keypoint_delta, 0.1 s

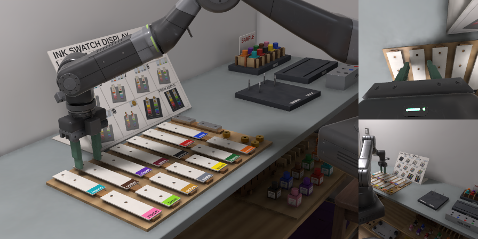R -245 525 1069, 0 100 0, 64 0 77, 48. Base. Camera 566, -2 37 93, 100 4 0

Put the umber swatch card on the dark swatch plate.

R500513499500500501500500501 B500500500
